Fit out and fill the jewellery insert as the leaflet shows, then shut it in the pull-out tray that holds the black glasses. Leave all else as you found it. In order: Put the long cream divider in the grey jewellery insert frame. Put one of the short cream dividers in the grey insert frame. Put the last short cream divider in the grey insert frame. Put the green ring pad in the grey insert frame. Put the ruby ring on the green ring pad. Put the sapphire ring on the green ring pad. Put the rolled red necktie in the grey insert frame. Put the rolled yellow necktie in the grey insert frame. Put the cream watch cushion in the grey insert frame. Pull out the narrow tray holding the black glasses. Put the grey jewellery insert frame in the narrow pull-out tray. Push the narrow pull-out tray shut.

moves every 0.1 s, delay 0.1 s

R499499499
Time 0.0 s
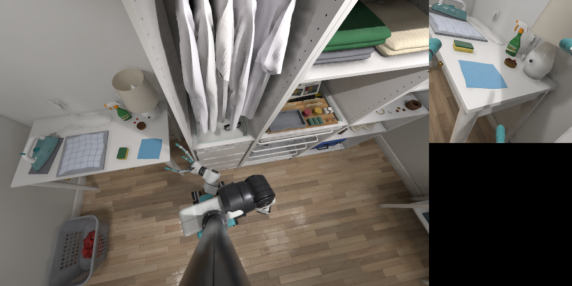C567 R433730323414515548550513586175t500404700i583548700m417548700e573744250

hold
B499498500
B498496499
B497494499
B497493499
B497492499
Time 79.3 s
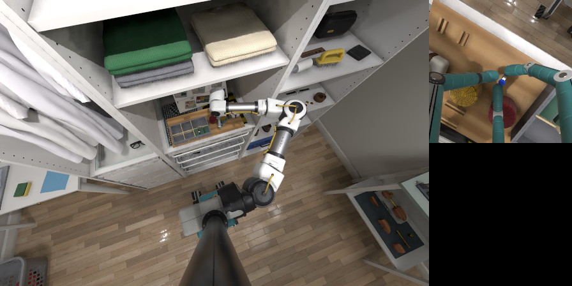C567 R508721381514599505406515469014t500491696i515504698m485504698e583638346

R430502478
R442507481
R457511486
R475510491
R488506495
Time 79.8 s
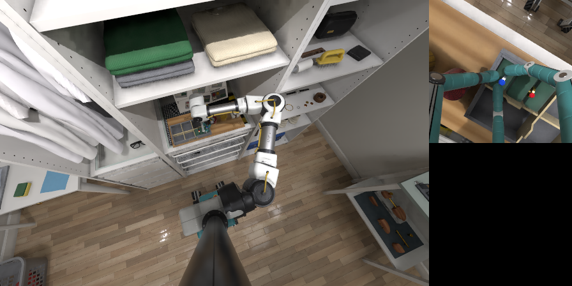C567 R484723373514599505406515469014t500491696i515504698m485504698e563638354

hold
hold
R499499498
hold
hold
hold
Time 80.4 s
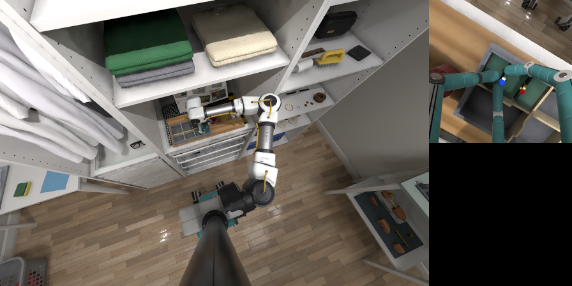C567 R481725372513599505406514469014t500491696i515504698m485504698e560639355

R499500499500500499500
R498501500499500496500
R497503500499500493500
R496504500499499491500
R496505500499499491500
R496505500499499492500
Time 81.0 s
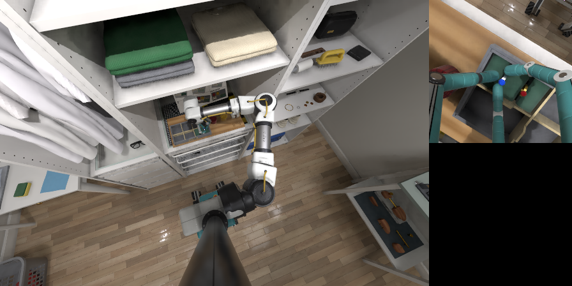C567 R480726373520598503407520468014t500491696i515504698m485504698e556639355

R498506500499500494500e483500502
R498506499499500496500
R499505499
R499505499
R500504499
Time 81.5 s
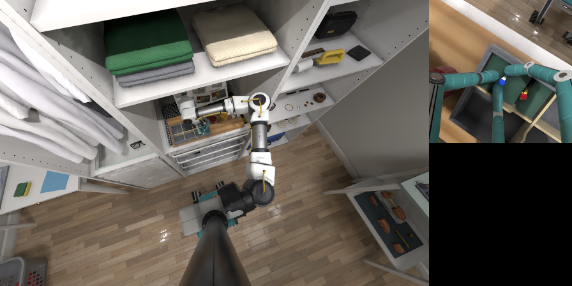C567 R480729373526596502409526467014t500491696i515504698m485504698e550639356

hold
hold
hold
Rt500499500i489499497m510499497
R501499499t500493501i495502499m504503499
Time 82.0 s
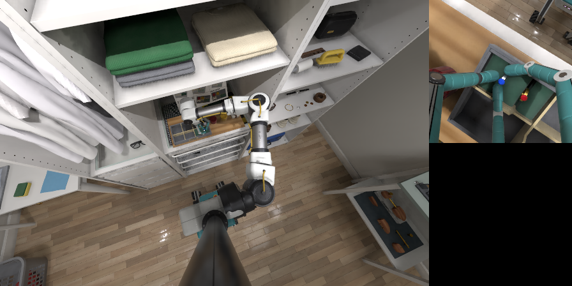C567 R480730373526596502409526467014t500491696i516504698m486504698e549640356

Rt500488503i502506501m497507501
R501498499t500488503i504507501m494508501
R501498500i504506501m493507502
Rt500497501i504505501m493507502
Rm492506502
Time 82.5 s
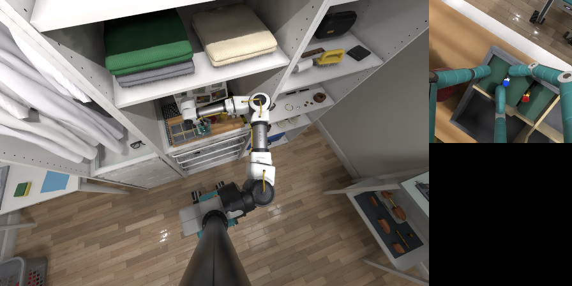C567 R481729373526596502409526467028t500477699i518510698m484509698e550639356

Ri505504502
Rm491505502
R499500499m490505502
Ri506503502m489505503
hold
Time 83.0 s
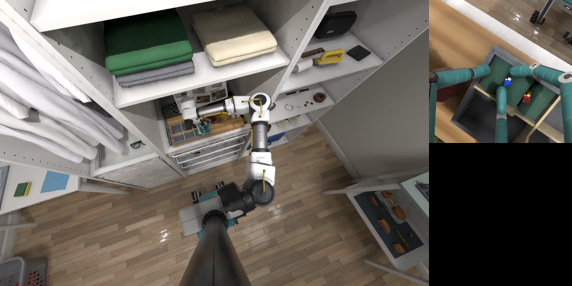C567 R481729373526596502409526467030t500477700i518512699m484511699e550639356

Rm488504503
Ri507503502m488504502
Ri508503502m487504502
hold
R498496499i509503502m486504502
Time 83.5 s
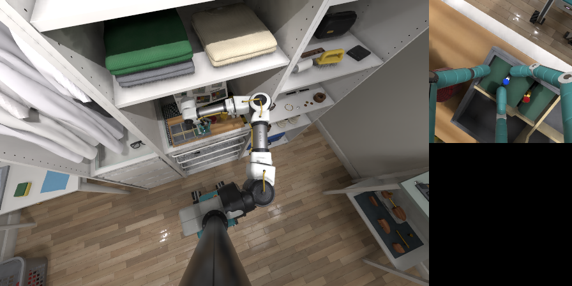C567 R481729373526596502409526467031t500477700i518512699m483512699e550639357

R498489499
R499482499i509503502m486504502
R499478499t500499500
R501479502501506501500t500494500i504502499m489505500
R504484506502516502500t500488500i505503499m492506499
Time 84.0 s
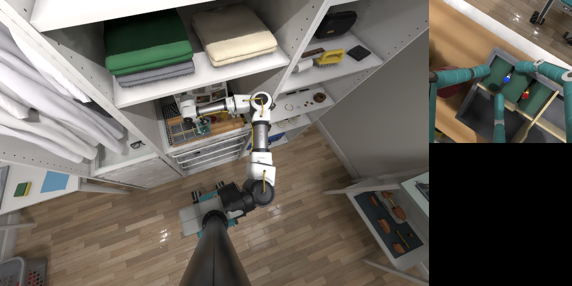C567 R481724373526596502409526467047t500476700i527515701m469515701e551637356

R507490512503527503500t500486500i507505499m496504499
R510495516504534504500i505504499m501501499e517498497
R511497517505538505500m503500499e518499497
R512499517505540506500e520501497
R512499518506541506500e520501497
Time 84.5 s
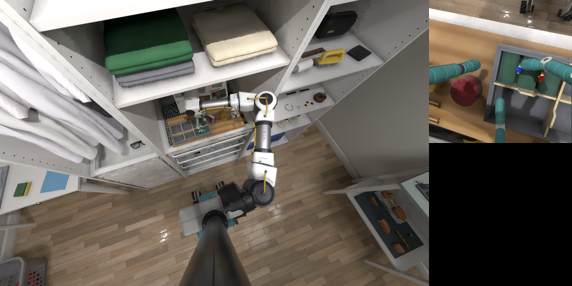C567 R484721378521598498402521505066t500461700i534520699m465520700e555636355

R512499518505541506500
R512499518505541506500
R512499517505541506500
R512499517505541506500
R512499517506541506500e522500494
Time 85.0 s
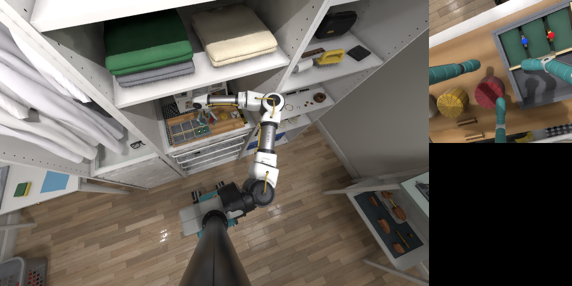C567 R488722386511599495419512558066t500461700i534520699m466520699e563636354

R512499517506541506500
R512500517506541506500
R512502517504535505500
R513506520503526503500
R510506517502516502500
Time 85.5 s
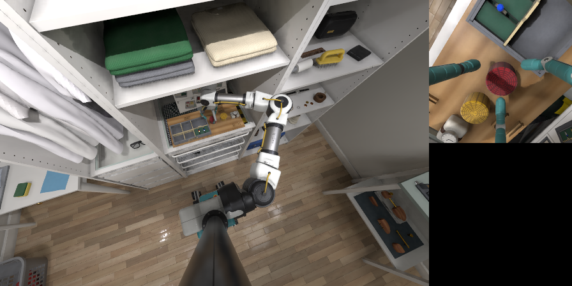C567 R492722393501600499459502591066t500461700i534520699m466520699e571637351

R507505511
hold
hold
hold
hold
R499506498
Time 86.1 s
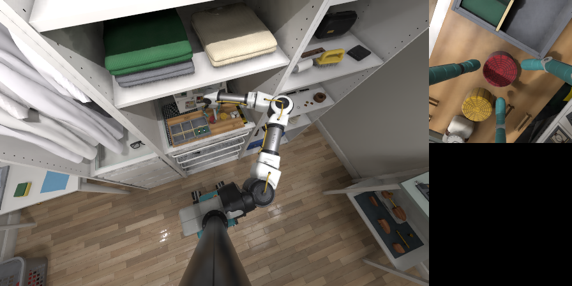C567 R494724397500600500469500595066t500461700i534520699m466520699e573638351

R499512498
R499516498
R499516498
hold
hold
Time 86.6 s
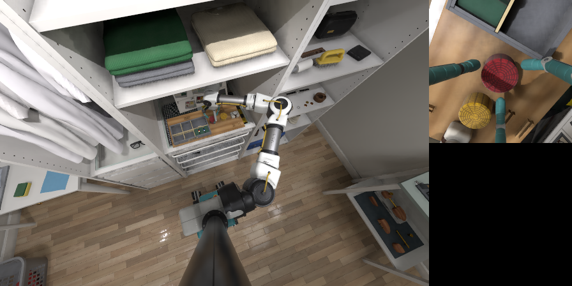C567 R494728397500600500468500595066t500461700i534520699m466520699e573640351

hold
Rt500503500i498499500m502498500
Rt500509500i493496500m507496500
Rt500512500i490494500m510494500
Rt500502500i498499500m502499500
Rt500504498i494496498m507496498
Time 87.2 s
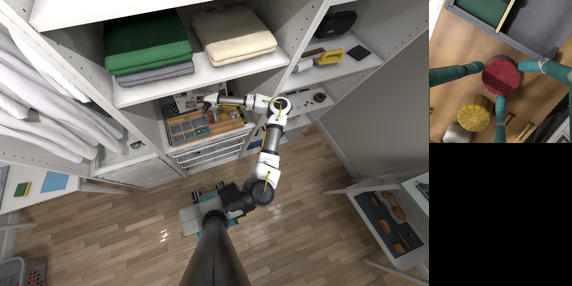C567 R494730397500600500468500595053t500469700i529517700m471517700e573641351

Rt500508497i490494497m511494497
hold
Rm510494498
Rt500507499
hold
hold
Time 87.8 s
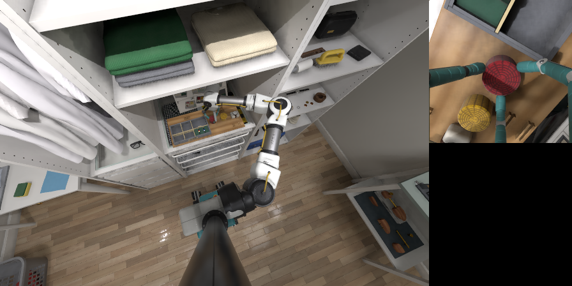C567 R494730397500600500468500595051t500469699i528516699m472517699e573641351

R499486498
R496473498e500488498
R488461495e494481499
R477459491
R460469485
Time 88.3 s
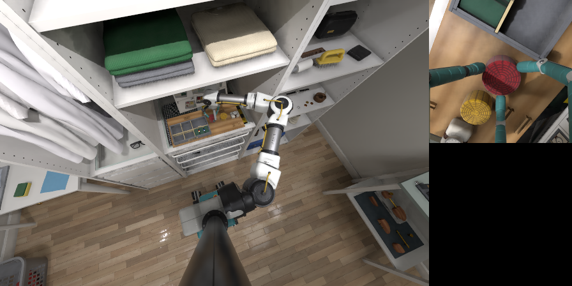C567 R493724397500600500468500595051t500469699i528516699m472517699e572638351

R445482480
R435493477500499500500e453494510
R430498475e448495509
R429499475
R429499474
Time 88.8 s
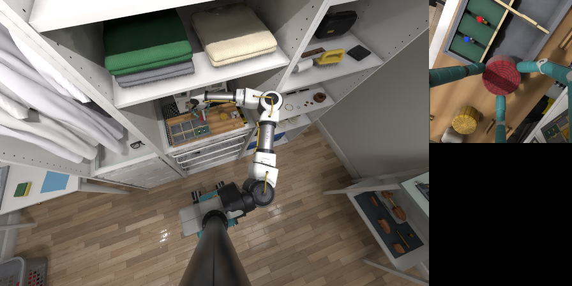C567 R474717390500600500468500595051t500469699i528516699m472517699e557634354

R429499474
R429500474e440501500
R429500474i490496498m509493498
R431501475
R440504478
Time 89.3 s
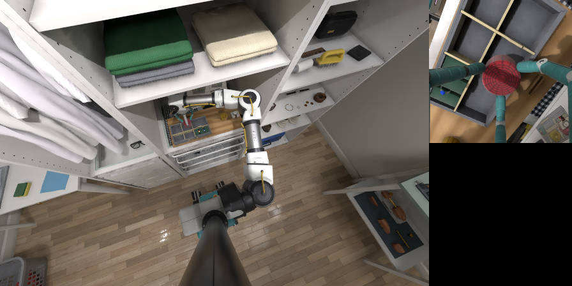C567 R449717381500600500468500595051t500469699i528516699m472517699e534633355

R452507482
R470507488
hold
R494501496
Rt500506499i491494498m511494497
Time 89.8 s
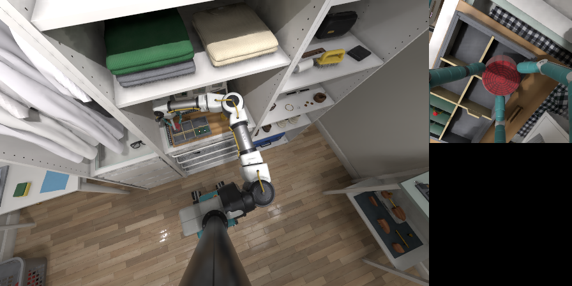C567 R430719374500600500468500595051t500469699i528517699m471516699e519636353

hold
hold
R499499499501499500500
R500501499
R500503500
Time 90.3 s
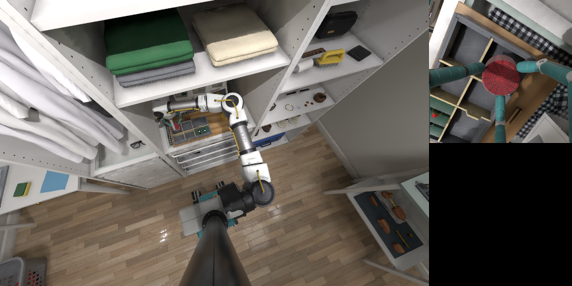C567 R429719374500600500468500595051t500469699i528516699m472516699e519636353

R500505500500499500500
R499506500
R499507499
R499507498e497502500
R499507498
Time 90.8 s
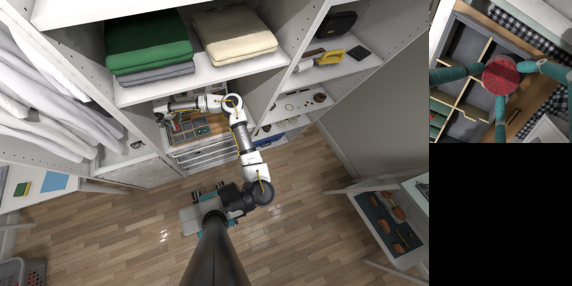C567 R429722375500600500466500594051t500469699i528516699m472516699e518637353

R499507498
R499506498
R500507498
R500507498
R500507499
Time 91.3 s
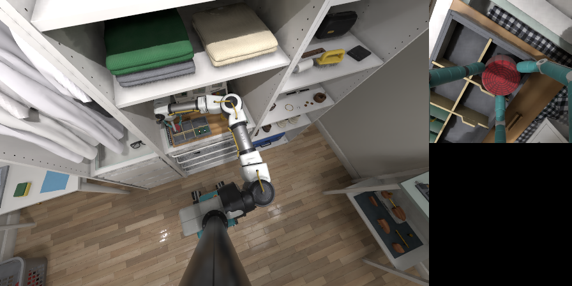C567 R429725375500600500466500594051t500469699i528516699m472516699e518638353

R499506499
R499506499
R499506499
R500506498
R500504499
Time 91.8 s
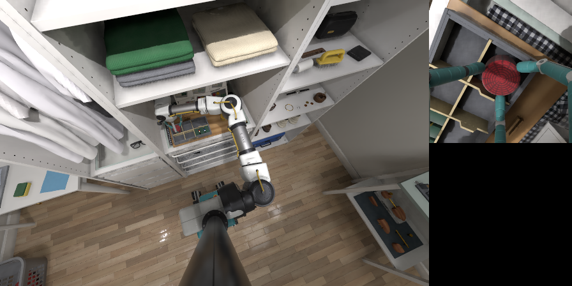C567 R429728375500600500466500594051t500469699i528516699m472516699e518640353

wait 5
R499500498
hold
R500500498
hold
hold
Rt500505499i493496498m507496498
Rt500502500i498499500m502499500
R499499499t500499500i501500500m499500500
R499498499t500498500i501501500m499500500
Rt500498500i501501500m498501500
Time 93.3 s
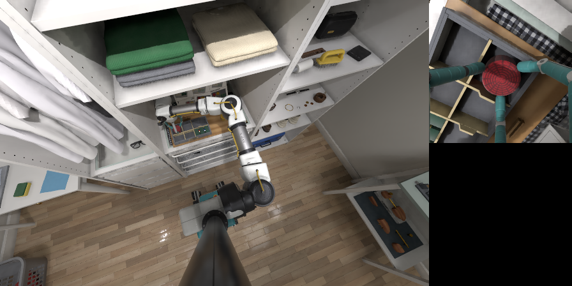C567 R429729375500600500466500594053t500469699i529517699m471517699e518641354

Rt500497500i502501500m498501500
Rt500497500
Rt500497500
Rt500497500
Rt500497500
R500498498
R500492498t500497501
R500485498
R501480499t500497501
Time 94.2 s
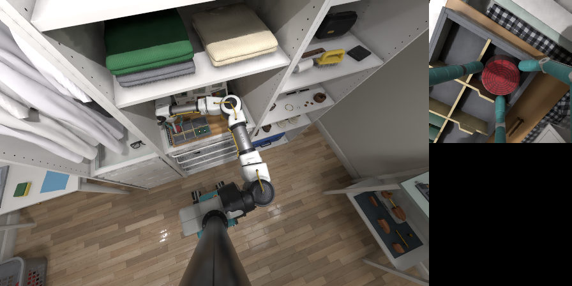C567 R429729375500600500466500594058t500465699i531518699m469518699e518640353

R506479501t500497500i502502500m498501500
R523484506t500498500i503502500m497502500e522489503
R542489513
R559494518
R568497521
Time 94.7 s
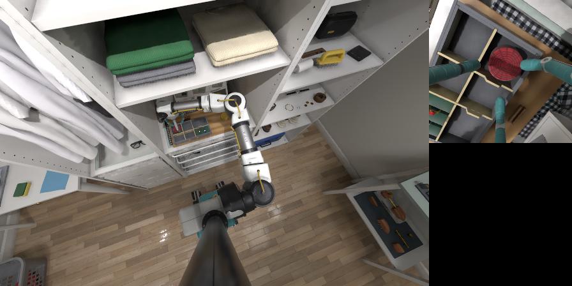C567 R433722376500600500466500594064t500461700i533519699m467519699e524636354

R571498522500501499500e562497503
R572499522
R572499522
R572499522
R572499522e558502492
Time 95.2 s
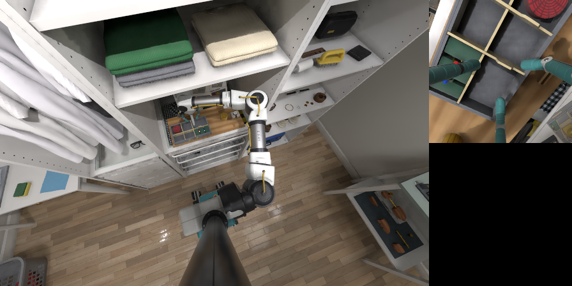C567 R462721386500600501467499594065t500461700i534520699m466520699e548635356

R572498522e557502489
R571498522e554503487
R571499522500501499500e550504486
R572499522e549506484
R570499522e546507483
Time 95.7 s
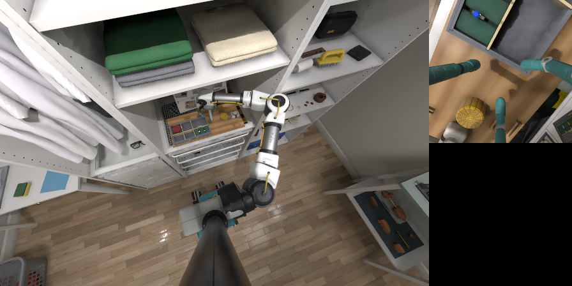C567 R490721395500600501467499595065t500461700i534520699m466520699e570636352

R564502519e538506485
R553505516
R534505510
R518503504
R506501500
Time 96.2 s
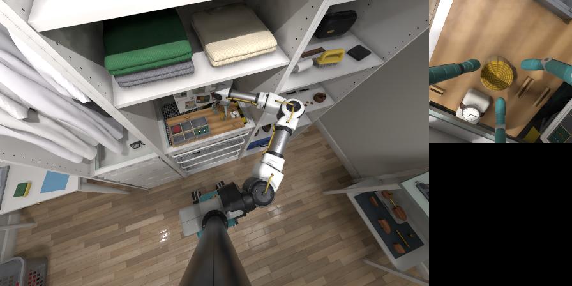C567 R513723403500600500468500595065t500461700i534520699m466520699e584638346

hold
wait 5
R499498499
hold
hold
R499506499500500501500
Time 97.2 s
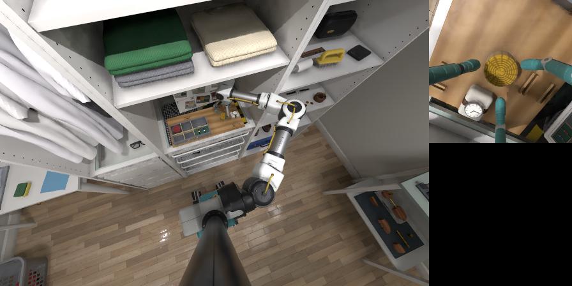C567 R514723403501600500468500595065t500461700i534520699m466520699e585639346

R498513499
R499518499499501501500
R499517499
R499511499
hold
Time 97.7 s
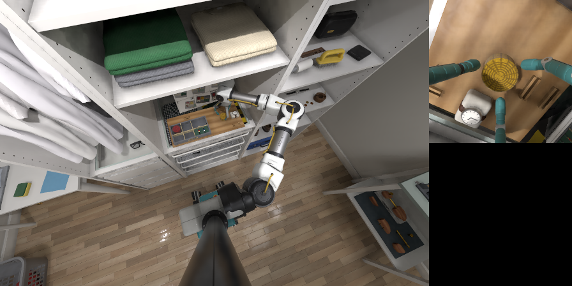C567 R514728404500600500469500595065t500461700i534520699m466520699e585641346

hold
Rt500503500i498499501m502499501
Rt500508500i493496501m507496501
Rt500512500i490494500m510494500
Rt500502499i497498499m502499499
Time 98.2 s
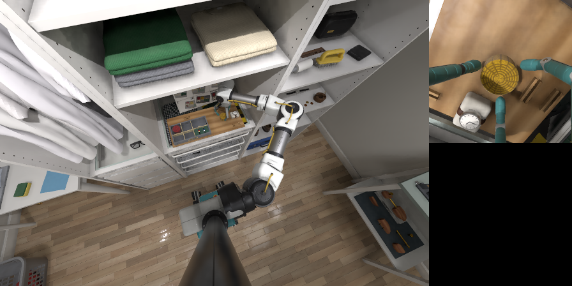C567 R514730404500600499469500595060t500464700i532519700m468518700e585642346

Rt500505499i494496498m507496498
Rt500508498i490494497m511493497
hold
Ri490495498
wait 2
R499485498
R496472497
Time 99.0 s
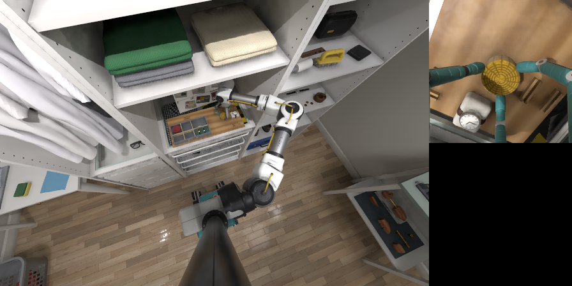C567 R514730404500600499469500595051t500469699i528516699m472517699e585642346

R487461494
R475460490e488483503
R457470485e475484509
R443482481500499499500e465487513
R433493477e457492516
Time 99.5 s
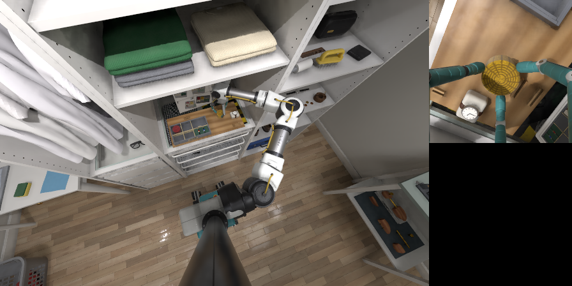C567 R506717401499600500469500595051t500469699i528516699m472517699e581636347

R429497476e453495516
R427499475e452496514
R427500474500499501500e450498513
R427500474e448499511
R427500474e445499509
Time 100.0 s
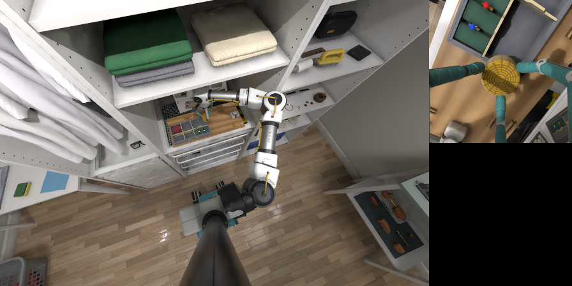C567 R479717392500600500468501595051t500469699i527516699m472517699e563633353

R428500475e442500507
R429500476e442500504
R438504478
R450507481
R468507487
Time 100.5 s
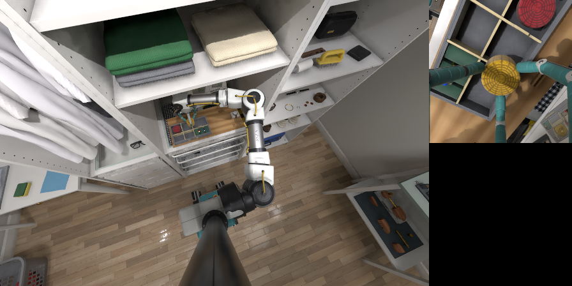C567 R455718384500600499467501594051t500469699i527516699m472517699e541633355

hold
hold
hold
hold
Rt500508498i490496498m510492498
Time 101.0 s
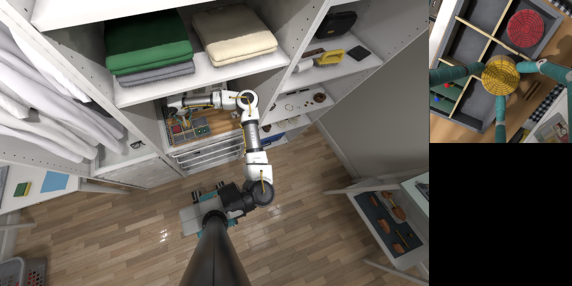C567 R447720381500600499467500594051t500469699i527516699m472517699e535634355

R499501499
R499504499501499500500
R499506499
R499506498
R500506498i492494498m511493497
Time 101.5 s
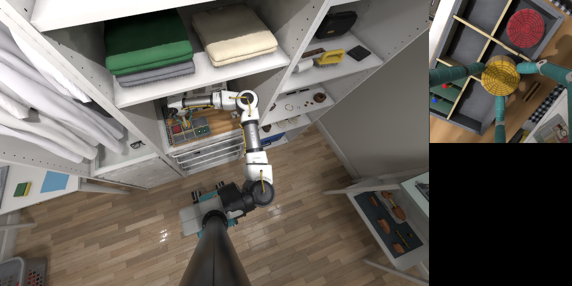C567 R447721381499600500467500594051t500469699i527517699m471516699e535635355

R500506498
R500507498
R499507499
R499507499
R499506499
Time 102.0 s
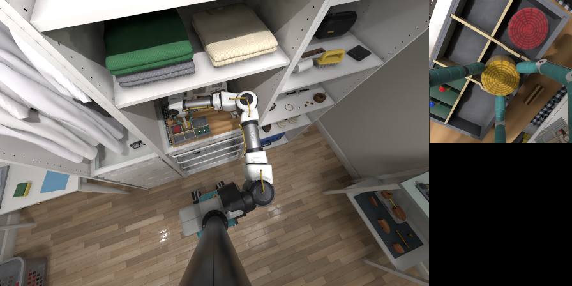C567 R447724381500600500466500594051t500469699i527516699m471516699e535637356

R499506499
R499506498
R499506498
R499506498
R500507498
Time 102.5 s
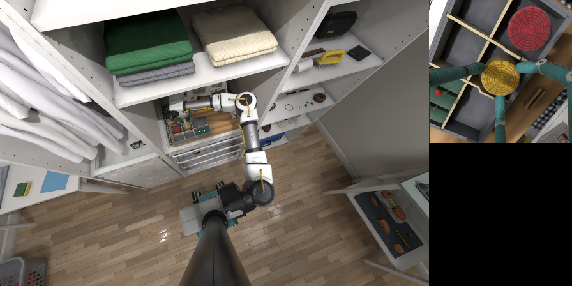C567 R447727381499600500466500594051t500469699i527516699m471516699e534638356

R500506499
R500505499
hold
hold
hold
R499499498t500504499i495497499m506497499
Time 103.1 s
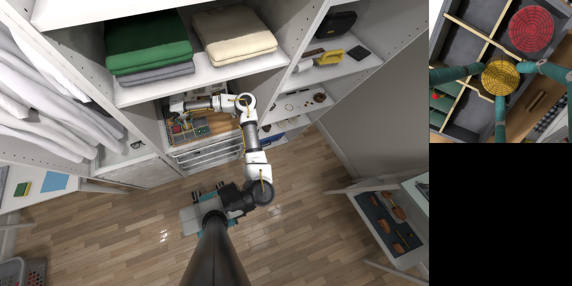C567 R447729381500600500466500594052t500468699i528517699m471517699e534640356

Rt500499500i500500501m500500501
R499498498i501501500m499500500
Rt500498500i501501500m499500500
R500498499t500498500i502501499m498501499
Rt500498500i502501500
R500498499t500498500
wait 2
R499492498
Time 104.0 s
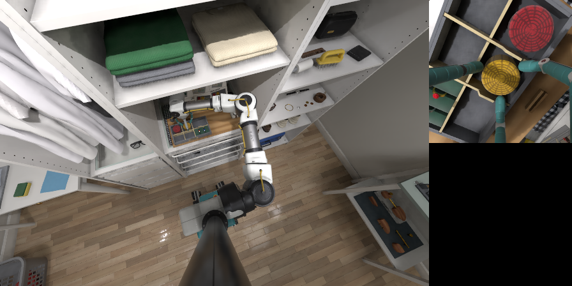C567 R447729381499600500466500594058t500466699i530518699m468518699e534640356

R499486498
R500481499t500499500i501500500e502489498
R503480500500499500500t500496501i503501500m498501501
R518484504500497500500t500491501i508504500m493504501
R535489510500494500500t500491500i508504500m493504500
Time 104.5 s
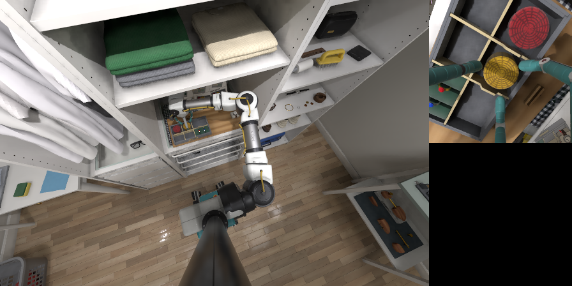C567 R448724381499600500466500594062t500462699i532519699m467519699e535637356

R551494514499491500500t500494500
R561497518499489500500e553501498
R566498519500488500500e555502496
R567499519500488499500e555502493
R568499519500488499500e554504491
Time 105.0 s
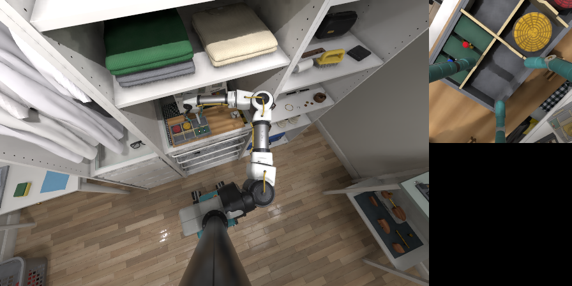C567 R465722387499600500456500590077t500454699i539522699m461522699e552636355

R568499519500489499500e552505489
R568500520500489499500e550504487
R567500519500489499500
R567499519500488499500
R567499519500488499500
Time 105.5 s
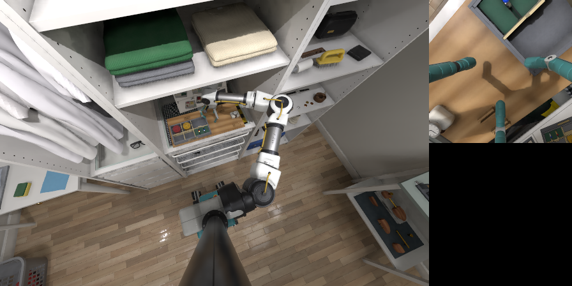C567 R494722396499600500441500581077t500454700i539522699m461522699e572637351

R568500520500488500500
R568500520500488500500e538506482
R568499520500488500500
R566499519500489499500
R558503516500491499500
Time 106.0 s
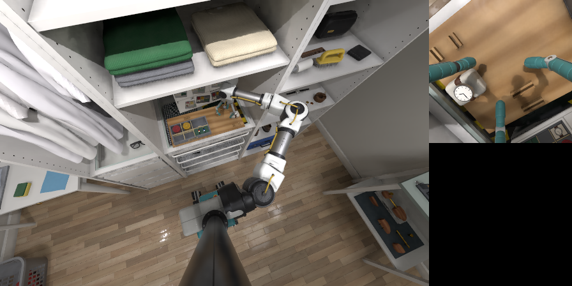C567 R521722405499600499429500570077t500454700i539522699m461522699e588639344

R548506513501494499500
R531506508
R517503504
hold
hold
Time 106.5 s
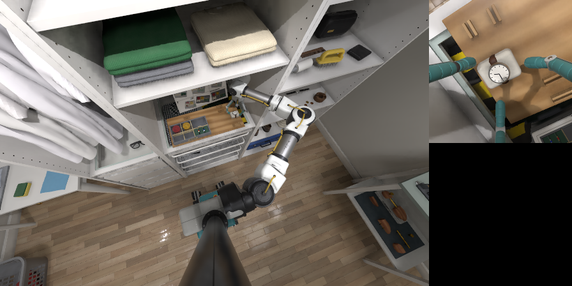C567 R535724409500600500424500565077t500454700i539522699m461522699e595642340

hold
hold
R499507498
R499516498
R499521498e498505502
R499520498e498504502
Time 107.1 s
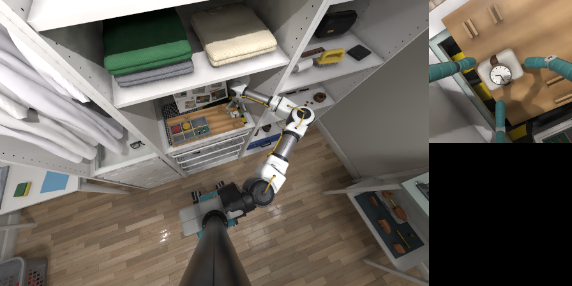C567 R536727410500600500424500565077t500454700i539522699m461522699e596643340

R499513498e498503502
R499506498500500500500e499503501
Re499502501
Rt500503500i498499500m502499500
Rt500508500i493496500m507496500
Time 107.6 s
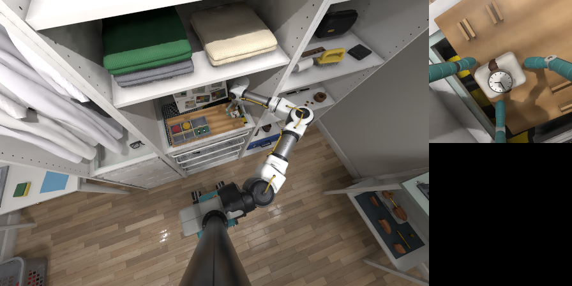C567 R536731409500600500424500565077t500455700i539522699m461522699e595643340

Rt500512500i490494500m510494500
Rt500512500i490494500m510494500
Rt500511500i500501500m510494500
Rt500503499i496498499m504498499
Rt500506498i490494498m509495498
